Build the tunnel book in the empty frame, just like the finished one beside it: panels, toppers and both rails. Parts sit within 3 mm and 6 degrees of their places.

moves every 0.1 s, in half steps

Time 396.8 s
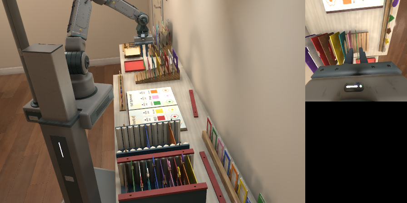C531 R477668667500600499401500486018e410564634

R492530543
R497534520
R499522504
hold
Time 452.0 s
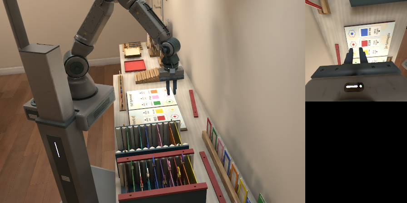C531 R513667543500600500401500488018e454552576

R497500610
R495500610
R494500608
R494498608
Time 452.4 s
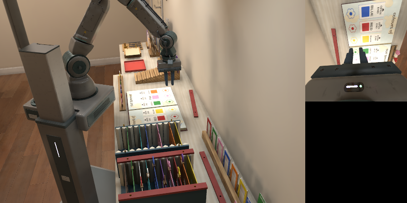C531 R512667567500600500401500488018e448551586

R494500608
R495500610
R495500610
R494500608500498500500
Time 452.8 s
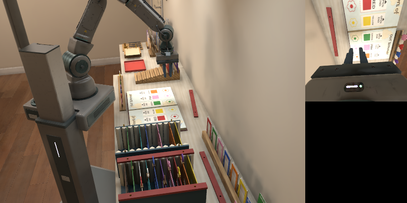C531 R510667593500600500401500487018e444551596

R494500608
R495500610
R495502610e490512538
R494500608
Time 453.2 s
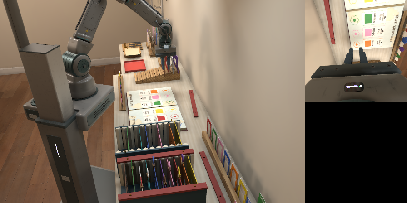C531 R509667617500600499401500487018e441554605

R494500608
R494500608
R494500608
R496500608
